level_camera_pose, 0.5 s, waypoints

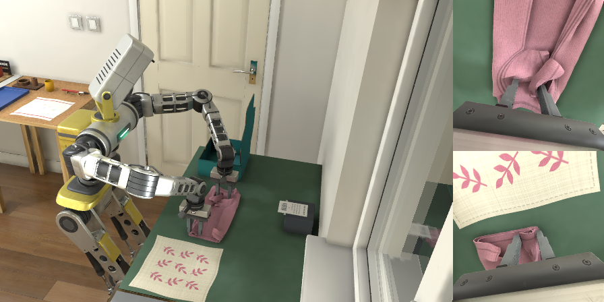R -68 1107 1264, 0 100 0, -96 0 28, 32. L 40 1099 1490, 0 100 0, -96 0 28, 40. Base. Camera 1124, 2 51 86, 100 -5 0
R483777566500600500404500528032 L510775622500600500404500528040 B500500500

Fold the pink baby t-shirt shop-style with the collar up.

R484766565 L510763622500600500404500528040
